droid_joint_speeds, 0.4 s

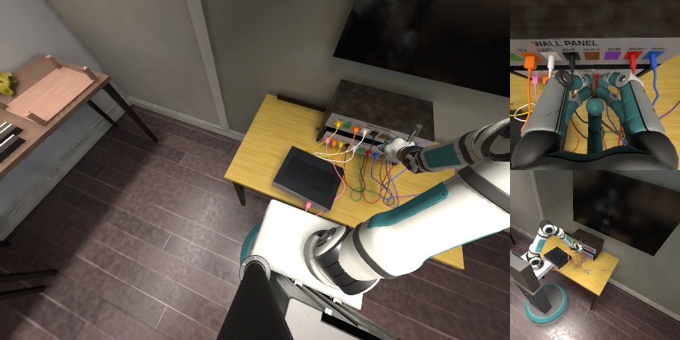R joints 27 24 125 122 22 1, 613 -194 983, 72 -1 -70, -57 -58 -58, 18, tips 0 -22 147, 21 -7 147, 8 4 143, 12 -17 93, -11 -6 145. Torso joints 714. Base. Camera -2 209 1637, 39 16 -91, 37 -93 0

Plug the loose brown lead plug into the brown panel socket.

[-0.08, 0.21, -0.17, 0.21, -0.01, -0.16, 0.90, 0.000, 0.000, 0.000, 0.000, 0.000, 0.000, 0.000, 0.000, 0.000, 0.000, 0.000, 0.000, 0.000, 0.000, 0.000, 0.000, 0.000, 0.000, 0.000]
